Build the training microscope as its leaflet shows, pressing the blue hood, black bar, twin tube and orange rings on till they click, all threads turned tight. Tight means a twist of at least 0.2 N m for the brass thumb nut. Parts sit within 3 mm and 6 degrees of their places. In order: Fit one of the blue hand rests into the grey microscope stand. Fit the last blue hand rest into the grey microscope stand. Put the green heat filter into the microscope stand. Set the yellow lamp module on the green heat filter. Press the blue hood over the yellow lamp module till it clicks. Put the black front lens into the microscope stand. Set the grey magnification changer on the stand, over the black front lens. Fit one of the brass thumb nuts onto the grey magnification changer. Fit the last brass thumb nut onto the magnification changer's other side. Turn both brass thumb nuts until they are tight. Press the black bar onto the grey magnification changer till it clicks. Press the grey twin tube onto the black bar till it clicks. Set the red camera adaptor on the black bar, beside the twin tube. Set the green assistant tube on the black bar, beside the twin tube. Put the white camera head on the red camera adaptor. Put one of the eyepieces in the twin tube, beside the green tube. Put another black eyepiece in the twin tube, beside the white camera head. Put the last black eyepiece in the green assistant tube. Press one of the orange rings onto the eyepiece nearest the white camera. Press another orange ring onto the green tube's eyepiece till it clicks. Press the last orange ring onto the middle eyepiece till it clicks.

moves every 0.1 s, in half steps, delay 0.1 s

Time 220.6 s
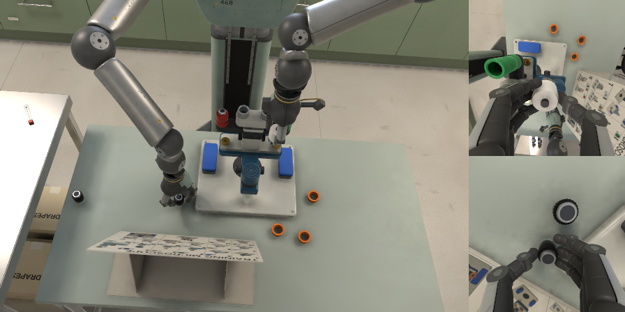C556 R465783395501600501574498567028t500478644i523520646m500523647r477520646e422661432 L529701409500600504496504400035t500525645i523483645m500472647r477483644e594608436

L415464556
L412470557503500499500
L412476557
L416490555502502501500
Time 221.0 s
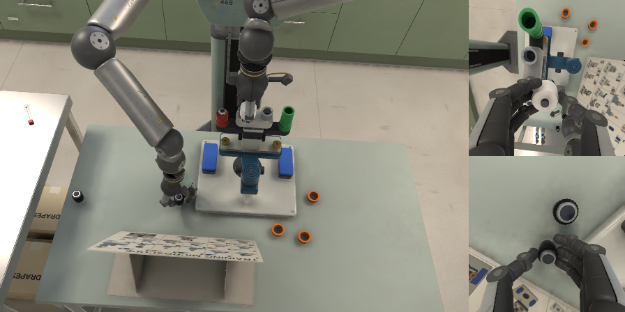C556 R465783395501600501574498567028t500478644i523520646m500523647r477520646e422661432 L510695421501600505496505400035t500525645i523483645m500472647r477483644e580605435

L424506552e436504494
L452526534e455514492
L480540517502500501500e478524487
L496530507
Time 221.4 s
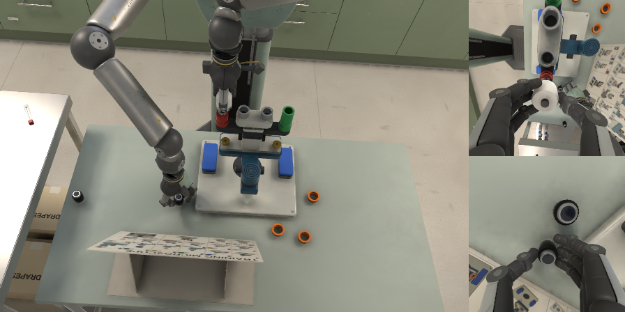C556 R465783395502600501574498567028t500478644i523520646m500523647r477520646e422661432 L498700429501600507495507400035t500525645i523483645m500472647r477483644e569607433

L502512501
L504500502
hold
hold
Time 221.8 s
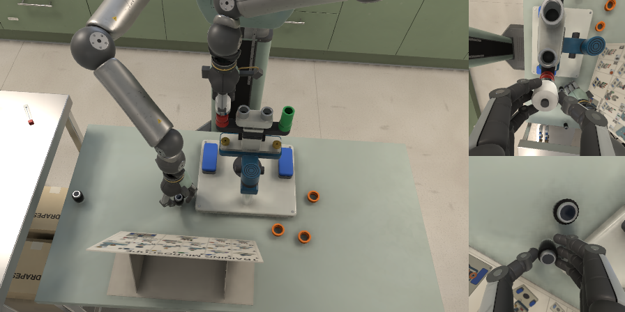C556 R465783395501600501574498567028t500478644i523520646m500523647r477520646e422661432 L498702429500600507495507400035t500525645i523483645m500472647r477483644e569608433

hold
L502500505494500504500
L501502507491500505500
L501504507494500504500
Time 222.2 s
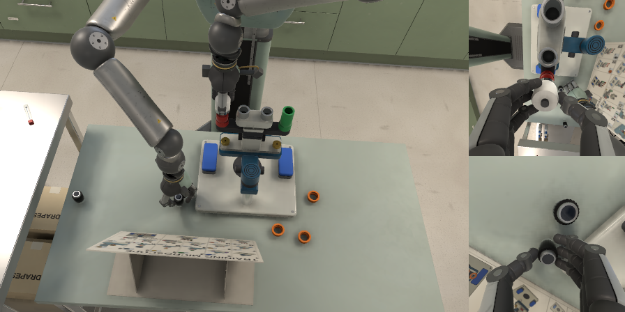C556 R465783395501600501574498567028t500478644i523520646m500523647r477520646e422661432 L498702429499600503495503400035t500525645i523483645m500472647r477483644e570608433

L502508505497500501500
L502508501
L502508501
L501508503
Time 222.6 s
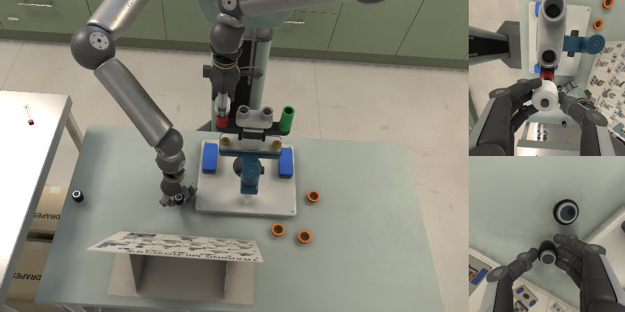C556 R465783395501600501574498567028t500478644i523520646m500523647r477520646e422661432 L498704429498600502495502400035t500525645i523483645m500472647r477483644e570609432

L503506504
L503504504
L503502504
hold
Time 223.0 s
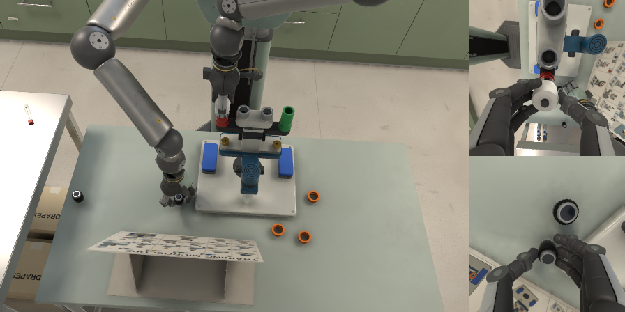C556 R465783395501600501574498567028t500478644i523520646m500523647r477520646e422661432 L498706430498600502495502400035t500525645i523483645m500472647r477483644e570610431

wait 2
L502500501
L502504501t500490497i500501500m500515496r500501500
Lt500496499m500505499r500501500
Lt500501500i500499500m500499500r500499500
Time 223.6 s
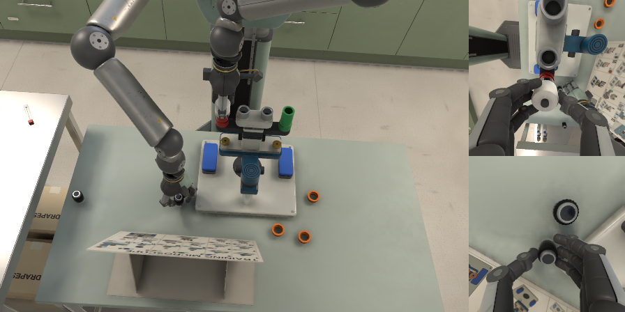C556 R465783395501600501574498567028t500478644i523520646m500523647r477520646e422661432 L498706429498600502495502400036t500525645i523483645m500471647r477483645e570610431

hold
Lt500501500i500498500r500499500
Lt500501500m500499500r500498500
Lt500503500i500496500m500497500r500496500
Lt500507500i500489501m500493500r500490501
Lt500510500i500486502m500491500r500487502
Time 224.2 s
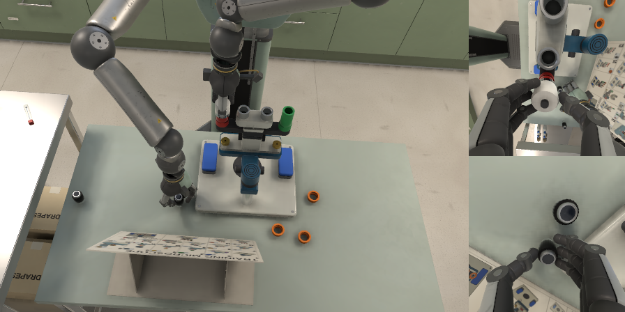C556 R465783395501600501574498567028t500478644i523520646m500523647r477520646e422661432 L498706429498600502495502400044t500529645i523478645m500467647r477478645e570611431

Lt500509500i500487502r500487502
Li500492501m500497500
hold
L501494503i500498500m500501500r500498500
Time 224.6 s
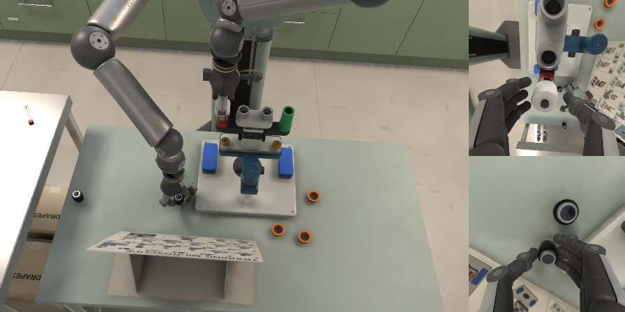C556 R465783395501600501574498567028t500478644i523520646m500523647r477520646e422661432 L498706429498600502495502400058t500537645i523466647m500461647r477465647e570611431

L501474503m500502500
L504452502m500503500r500499500
L512452499
L526460493
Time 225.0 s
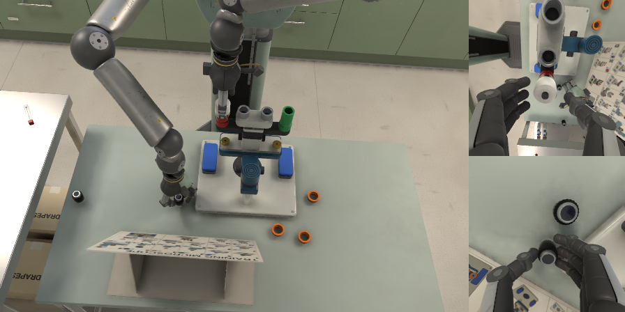C556 R465783395501600501574498567028t500478644i523520646m500523647r477520646e422661432 L499699429498600502495502400057t500538645i523465647m500463647r477465647e572607434

L553472482
L579480474e569488514
L595486469e581490517
L601490467498500499500e579486525
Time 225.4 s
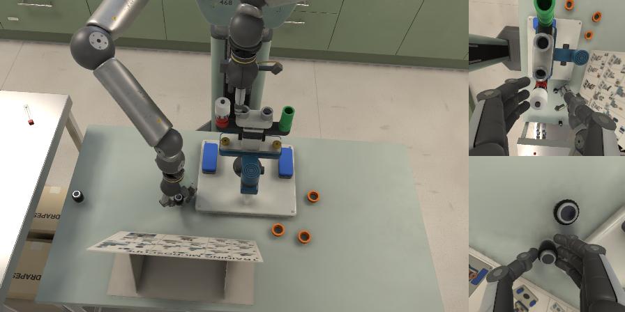C556 R465783395501600501574498567028t500478644i523520646m500523647r477520646e422661432 L514694423498600502495502400056t500538645i523465647m500464647r477464647e587604437

L600494469e571482532
L598496468e569490531
L599500466e567504526
L598504468
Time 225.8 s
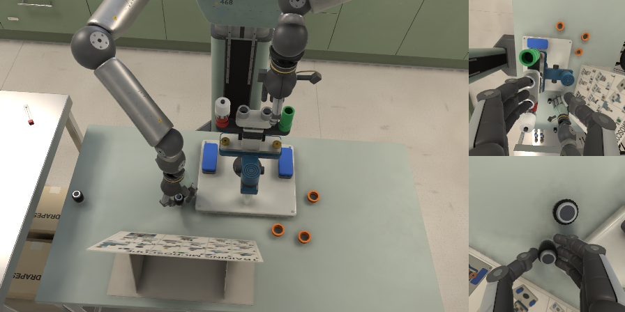C556 R465783395501600501574498567028t500478644i523520646m500523647r477520646e422661432 L535693415498600502495501400056t500538645i523465647m500464647r477464647e603602443

L601510467
L598520468
L592530471499500497500
L586542475e538526509
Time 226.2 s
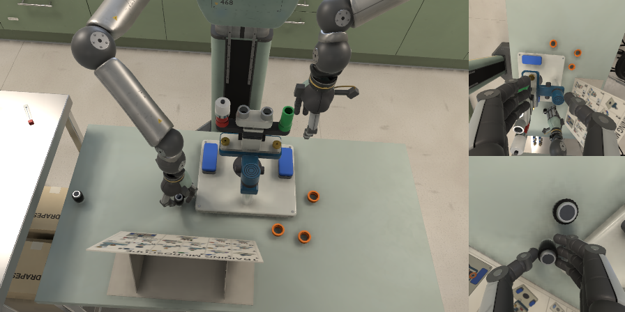C556 R465783395501600501574499567028t500478644i523520646m500523647r477520646e422661432 L557698407498600501495501400056t500538645i523465647m500464647r477464647e617607448

L575560479e535536501
L562574481e531550491
L549586486
L535592492
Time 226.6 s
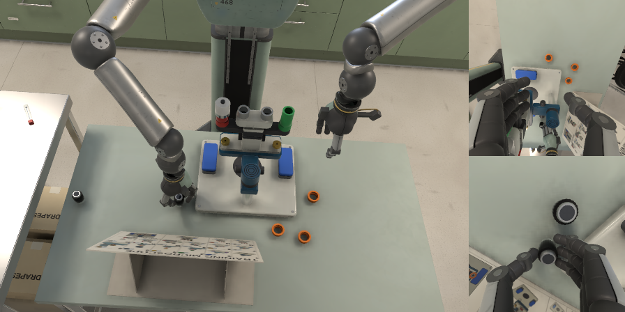C556 R465783395501600501574499567028t500478644i523520646m500523647r477520646e422661432 L571714402499600502495502400056t500538645i523465647m500464647r477464647e625617447

L523600498
L513600500e506572474
L506600501496500498500e506580474
L504600502e497574474
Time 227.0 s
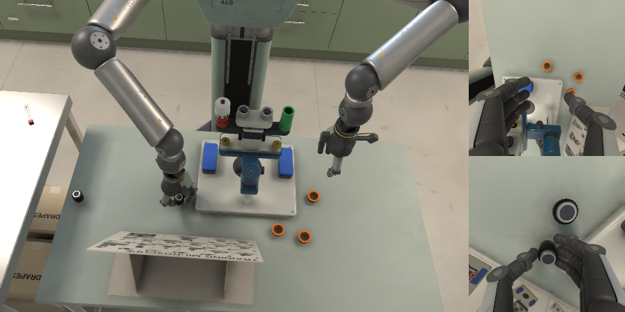C556 R465783395501600501574499567028t500478644i523520646m500523647r477520646e422661432 L575737401499600501495501400056t500538645i523465647m500464647r477464647e627632442

L503602504e495576478
L500602504e495578482
L500602504e490584484
L498598504e487576485
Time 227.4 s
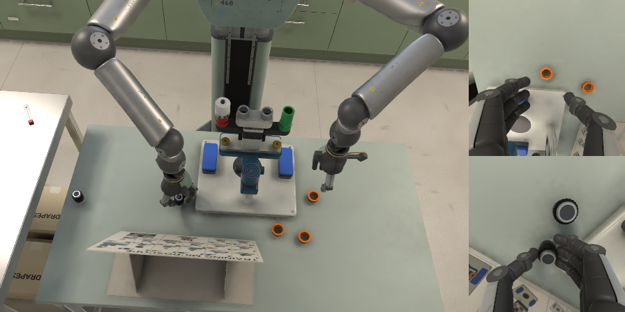C556 R465783395501600501574499567028t500478644i523520646m500523647r477520646e421661432 L576760401500600501496501400056t500538645i523465647m500464647r477464647e626649438

L500588504e481558484
L498572504
L498542504
L499514502498500499500
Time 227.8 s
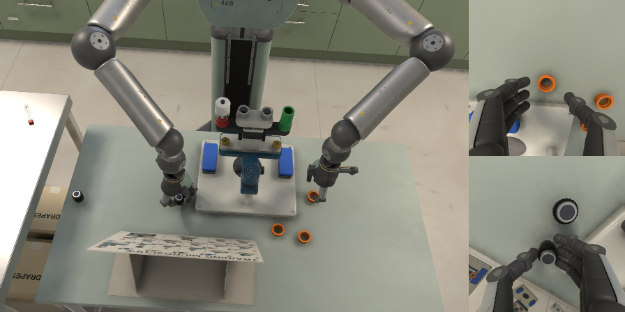C556 R465783395501600501574499567028t500478644i523520646m500523647r477520646e421661432 L576776401500600501496501400056t500538645i523465647m500464647r477464647e623658436

hold
hold
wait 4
L497498501
hold
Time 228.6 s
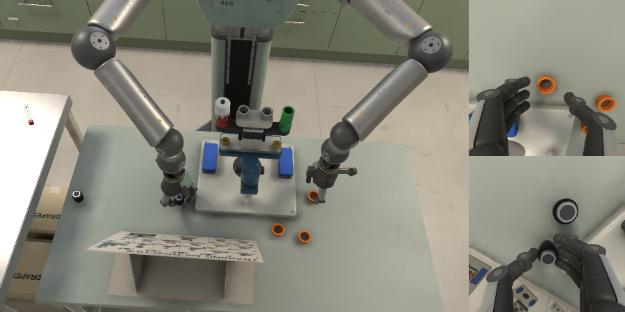C556 R465783395501600501574499567028t500478644i523520646m500523647r477520646e422661432 L576776401500600500496500400056t500538645i523465647m500464647r477464647e622658436

hold
hold
R499470502500496500500e501476498 L501522503499500502500
R501440503500494500500 L502546501
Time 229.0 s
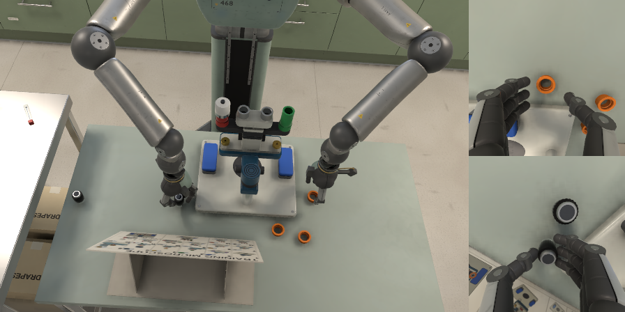C556 R465780395501600501573498568028t500478644i523520646m500523647r477520646e421659432 L575778401499600500496500400056t500538645i523465647m500464647r477464647e622660436

R503416504500490500500 L501548503
R506402505500484500500 L499536502t500498500i500502500m500502500r500502500
R510396507500482500500 L499516502499500502500t500494500i500506500m500505500r500505500
R513394511500482500500e496430509 Lt500491500i500509500m500509500r500509500
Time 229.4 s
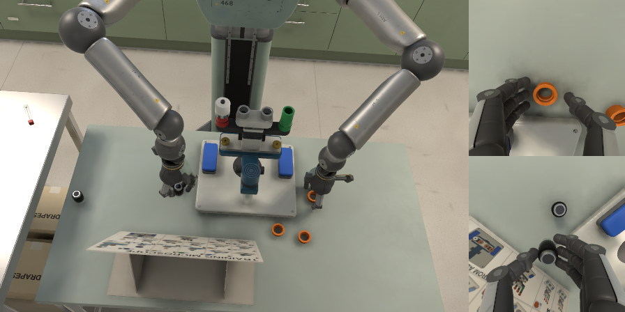C556 R467760396501600500565499576028t500478644i523519646m500523647r477520646e417645434 L575787401499600500496500400053t500536645i523467647m500466647r477466647e620665435

R518398513502484501500 Lt500489500i500510500m500511500r500511500
R522400515502484501500t500502500m500494498 Lt500494500i500506500m500505500r500505500
R527402518502482501500 Lt500494500i500504500m500505500r500505500
R533402518500482500500 Lt500497499i500501500m500502500r500501500
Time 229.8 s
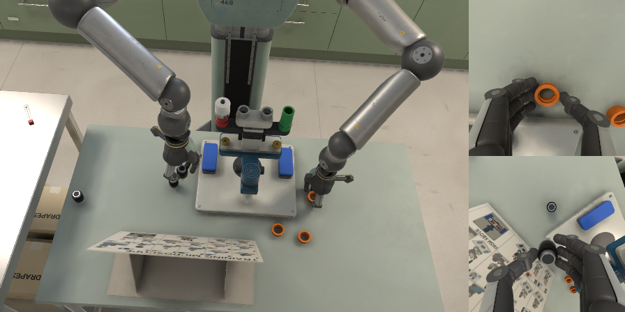C556 R471738399501600501555499584028t500477644i523519646m500523646r477520646e417631437 L575786401498600500496500400038t500528646i523475647m500473647r477475647e620665436

R540404522500482500500e520442510 Lt500495498i500501499m500504499r500502499
R542408527502482501500e527442509 Li500501499
R548412530502482501500e530448508 Lt500494498i500503499m500506498r500502499
R554412531500482500500e534452508 Lm500507499r500502500
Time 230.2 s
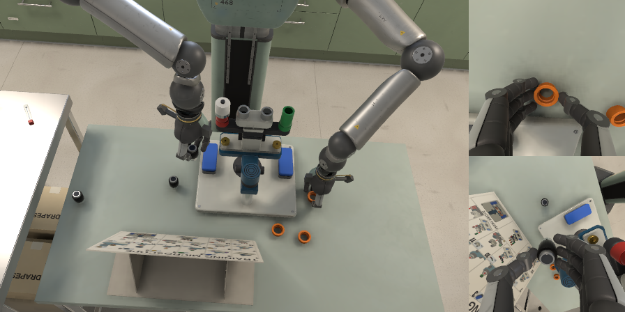C556 R481717404501600501543499590028t500477645i523519646m500522646r477520646e421618439 L575786401498600500496500400037t500526645i523477646m500472647r477477646e620664436

R559420533500484500500e539456508 Lt500495499
R565424536502484501500t500504499m500496499e548444512
R567430540502482501500e557438516
R573436542501482498500e557448515
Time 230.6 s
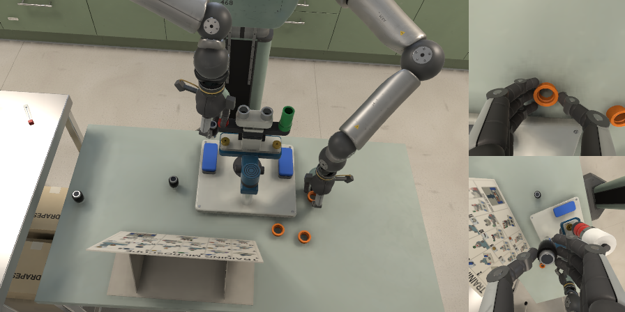C556 R495701411500600501531499595028t500477645i523519646m500522646r477520646e431606442 L575786401498600500496500400036t500526644i523479646m500472647r477479646e620664436

R578446545501482498500
R580454546500482500500 L499500502
R582464547500482500500
R584476547501484498500
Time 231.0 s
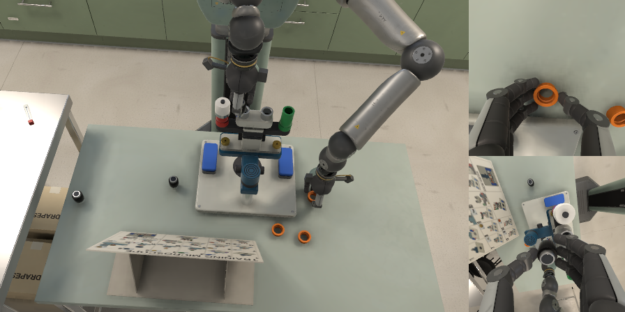C556 R513691420500600501517499599028t500477645i523519646m500522646r477520646e444599444 L576786401498600500496500400036t500526644i523479646m500472647r477479646e620665436

R582498547503484499500 L499498502
R571520541500484500500
R543538525500488500500
R518546513501494498500e522522486
